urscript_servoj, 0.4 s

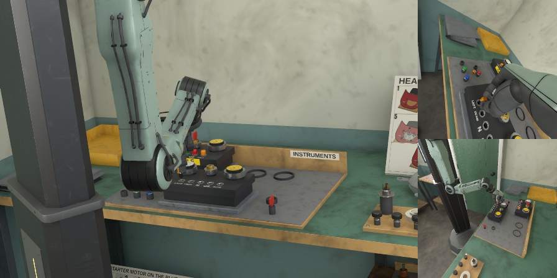R joints -42 -4 114 21 -79 -33, 343 357 124, 0 0 -100, 22 98 0, 3, tips 19 40 148, 22 69 150, 8 54 76, -13 52 68. Torso joints 815. Base. Camera -476 -1279 747, 47 83 -29, 85 -51 -9
servoj([-0.7362, -0.0631, 1.9874, 0.3648, -1.3866, -0.5839])
rq_move(249)
set_thumb([0.019, 0.040, 0.148])
set_index([0.022, 0.069, 0.150])
set_middle([0.008, 0.054, 0.076])
set_ring([-0.013, 0.052, 0.068])
set_torso([0.815])
set_base([0.000, 0.000, 0.0000])

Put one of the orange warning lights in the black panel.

servoj([-0.7390, -0.0635, 1.9819, 0.3602, -1.3805, -0.5841])
rq_move(254)
set_thumb([0.020, 0.050, 0.145])
set_index([0.023, 0.059, 0.147])
set_base([0.000, 0.000, -0.0001])
